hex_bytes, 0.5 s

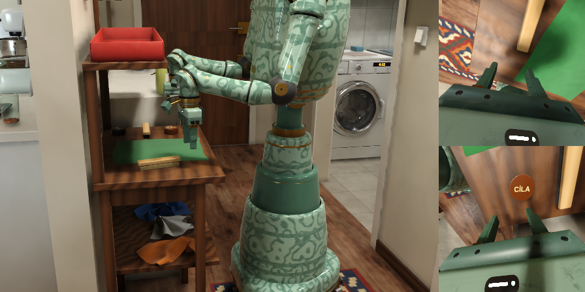R -170 463 1855, -1 100 -1, -98 -1 -18, 59. L -95 463 1436, -1 100 0, -36 0 93, 60. Base. Camera 1324, 0 31 95, 100 0 0

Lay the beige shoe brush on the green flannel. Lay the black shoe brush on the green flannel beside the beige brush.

80080080080080080076E800800800800800800751800800800
